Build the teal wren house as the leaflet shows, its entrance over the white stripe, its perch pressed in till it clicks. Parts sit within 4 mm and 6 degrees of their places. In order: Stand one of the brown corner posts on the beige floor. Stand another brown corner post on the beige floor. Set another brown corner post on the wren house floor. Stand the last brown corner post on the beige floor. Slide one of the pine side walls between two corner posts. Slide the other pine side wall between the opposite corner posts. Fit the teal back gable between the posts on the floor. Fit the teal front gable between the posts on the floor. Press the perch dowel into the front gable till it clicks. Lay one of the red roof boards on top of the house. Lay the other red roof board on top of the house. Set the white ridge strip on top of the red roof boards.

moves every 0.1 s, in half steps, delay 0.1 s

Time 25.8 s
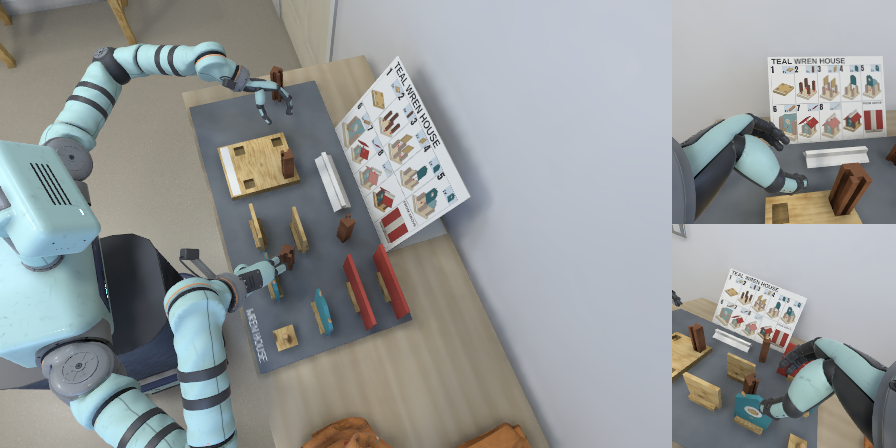C568 R480691304489589544597500524049t513509604i518570605m504570605e465685212 L484717415541571443418501442046t512490605i518431606m503431605e378711440

L475492594500464500500
L475496594500464500500
L477498593500464500500
L476500591500464500500
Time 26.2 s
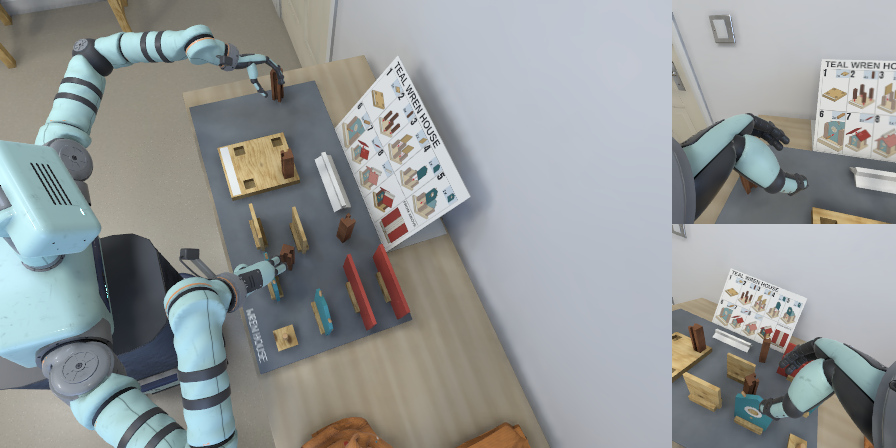C568 R480691304489589544597500524049t513509604i518570605m504570605e465685212 L479716437555571456437501423047t512490605i518431606m503431605e368706441

L475504589500464500500
L479514577500468500500
L484520562501472502500
L487520544501478502500
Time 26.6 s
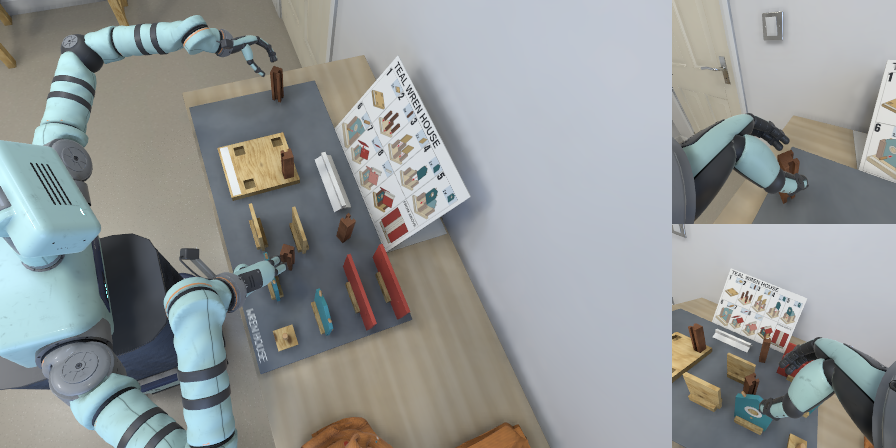C568 R480691304489589544597500524049t513509604i518570605m504570605e465685212 L475718456564570470458500409047t512490605i518431606m503431605e363703441

L491518525502486499500e503516501
L496510510502494499500
hold
hold
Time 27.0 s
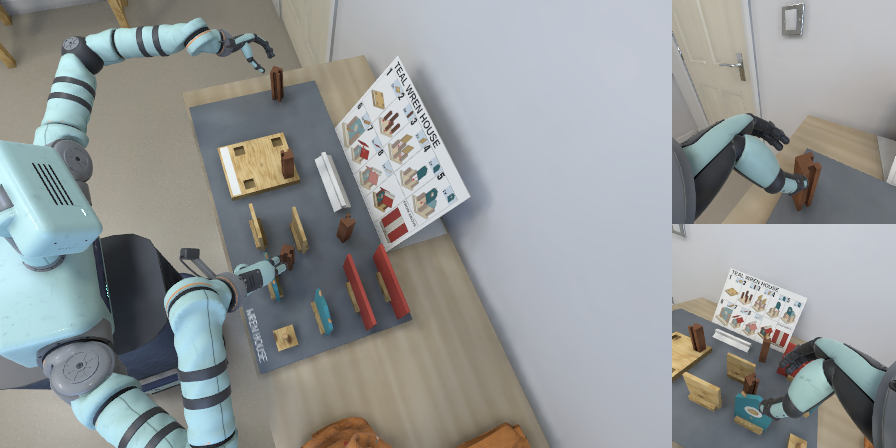C568 R480691304489589544597500524049t513509604i518570605m504570605e465685212 L474722461567571476466500406047t512490605i518431606m503431605e363704441

hold
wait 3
L510508494
L522520489t500499500i500501500m500502500
L525524488t501495500i500502500
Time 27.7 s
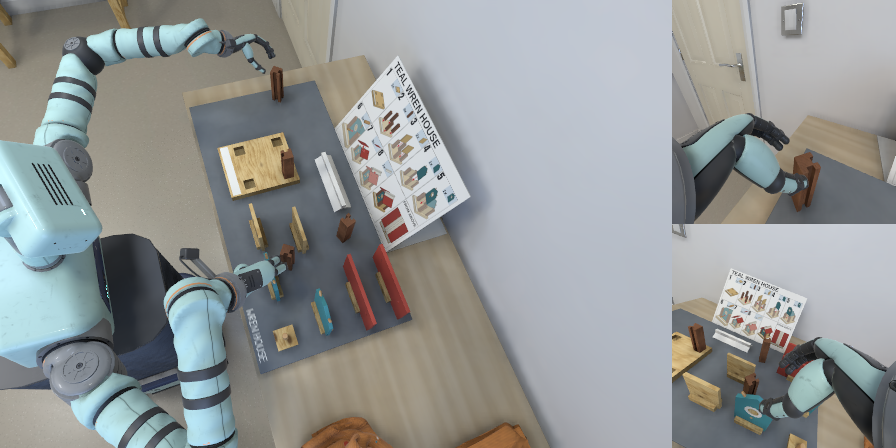C568 R480690304489589544597500524049t513509604i518570605m504570605e465685212 L475723461566571476466500406047t512490605i518431606m503431605e364705441

L525526488t500497500m500502500
L521522487t500497500i500502500
L515516490t500501500m500501500
L509508494t500501500m500501500
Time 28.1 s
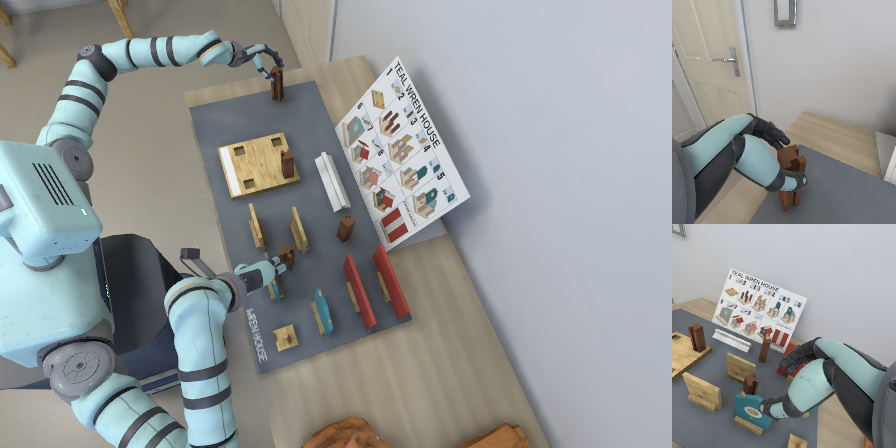C568 R480691304489589544597500524049t513509604i518570605m504570605e465685212 L481729459566571476466500406042t513487605i518433606m504433605e369711441

hold
hold
Lt500497500i500504500m500503500
Lt500495500i500506500m500505500
Li500506500m500505500
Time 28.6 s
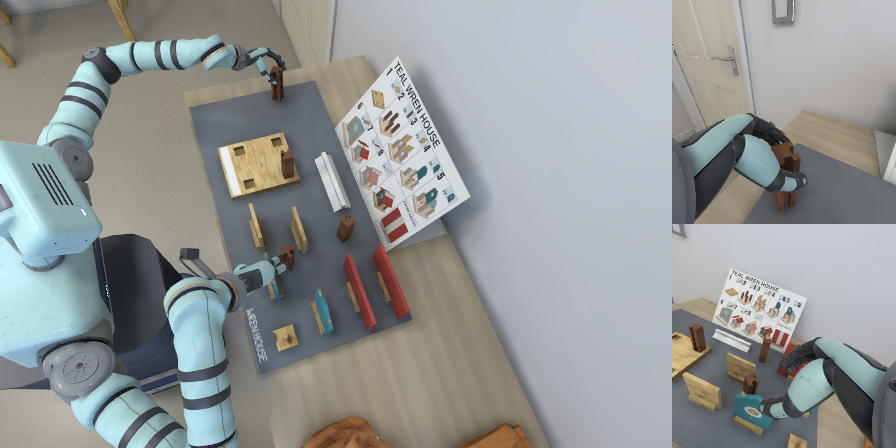C568 R480691304489589544597500524049t513509604i518570605m504570605e465685212 L482731458567571476466500406040t512487605i518434606m504434605e371712441

Lt500495500i500507500m500505500
Lt500496500i500507500m500505500
Lt500496500i500507500m500505500
Lt500498500i500503500m500505500
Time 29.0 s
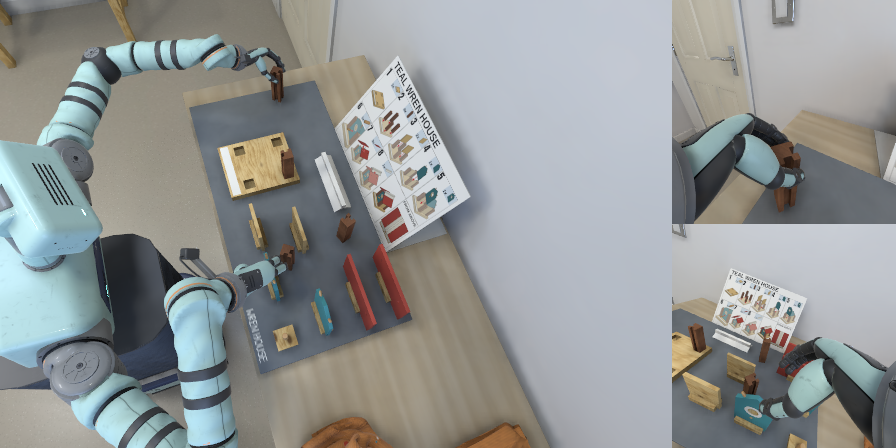C568 R480691304489589544597500524049t513509604i518570605m504570605e465685212 L482731458567571476466500406029t513482605i518442606m504440605e371712441

Lt500500499m500505500
Lt500497500i500505499m500501500
Lt501492499i500507498m500501499
Lt501489498i500507498m500501499
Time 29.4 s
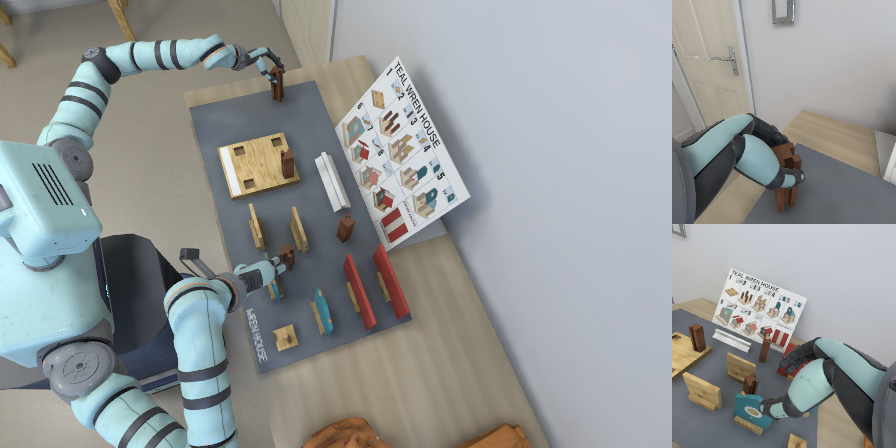C568 R480691304489589544597500524049t513509604i518570605m504570605e465685212 L482731458567571476466500406025t512483605i518445606m504445606e371712441

hold
Lt501491498
Li499507498m500502499
hold
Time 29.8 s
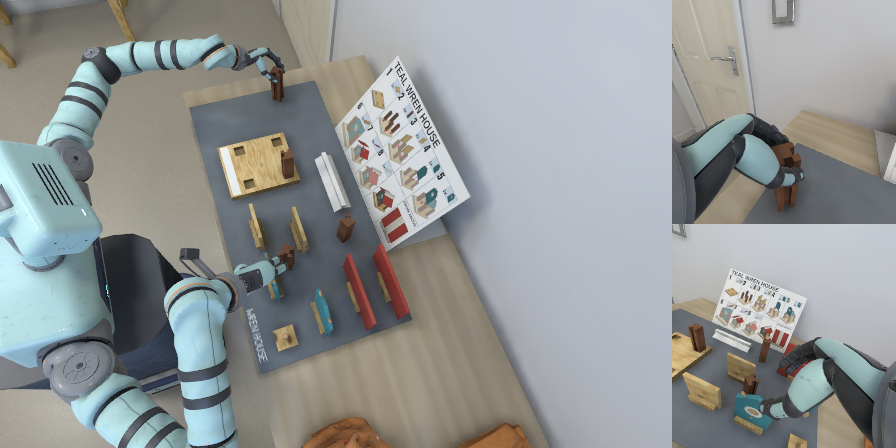C568 R480691304489589544597500524049t513509604i518570605m504570605e465685212 L482731458567571476466500406024t513481605i518445606m504444605e371712441

hold
hold
L498478494
L498460490498504501500
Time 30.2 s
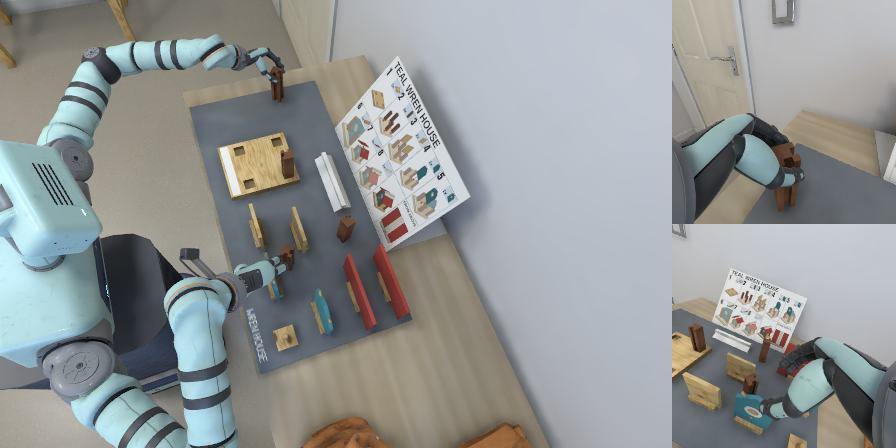C568 R480691304489589544597500524049t513509604i518570605m504570605e465685212 L482731458567571476466500406024t513482605i518446606m504444605e371712441

L500464472499516503500
L501476454500526506500
L501482444500532506500
L502484439500534506500
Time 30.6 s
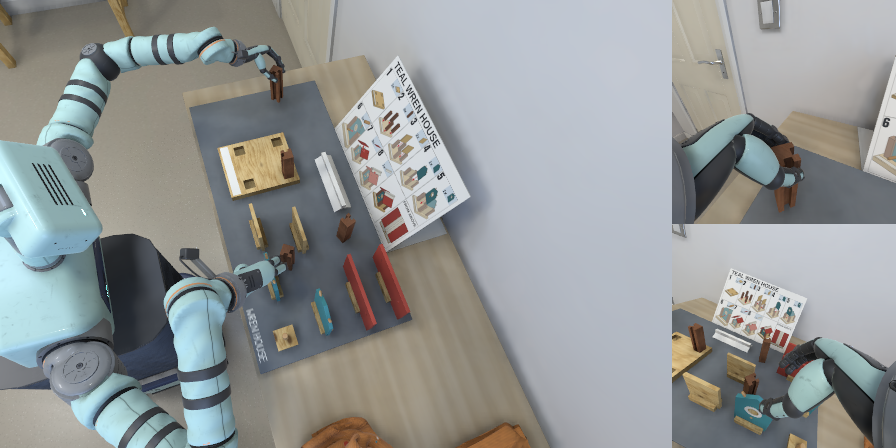C568 R480691304489589544597500524049t513509604i518570605m504570605e465685212 L482725454563572470458499409024t513482605i518446606m504444605e371709441

L504484438500536506500
L504484438500536506500
L504484438498536507500
L504484438498536507500
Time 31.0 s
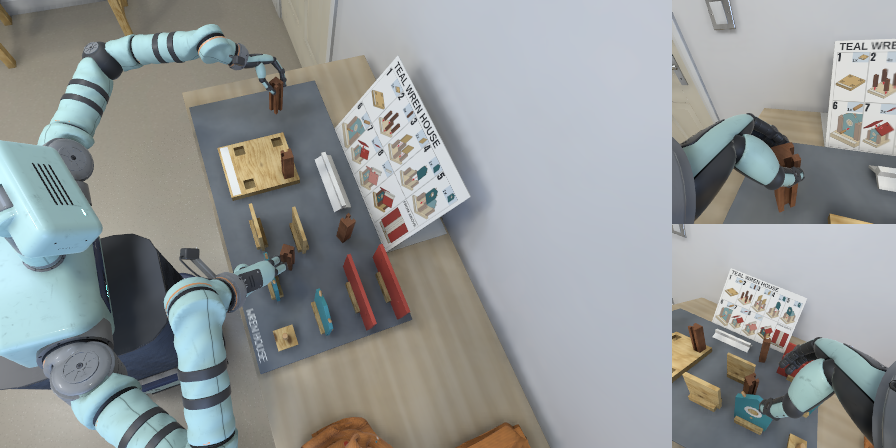C568 R480691304489589544597500524049t513509604i518570605m504570605e465685212 L483722439548575454434496425024t513482605i518446606m504444605e374707440

L503484437500536506500
L504484438500536506500
L504484438498536507500
L502488441498534507500
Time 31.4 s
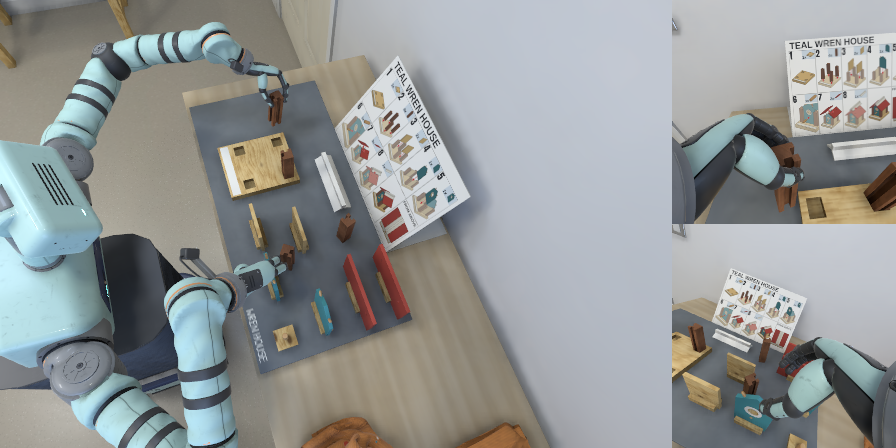C568 R480691304489589544597500524049t513509604i518570605m504570605e465685212 L484719425529577444416492446024t513482605i518446606m504444605e380707440

L504498449500528506500
L502510461500520504500
L499520477499512503500
L499522492
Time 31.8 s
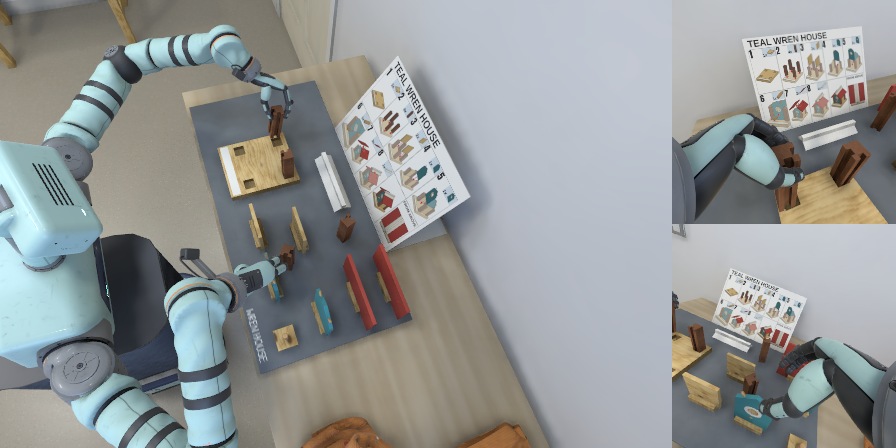C568 R480691304489589544597500524049t513509604i518570605m504570605e465685212 L484720413513578439407488465024t513482605i518446606m504444605e386708438

L497514499
hold
hold
hold
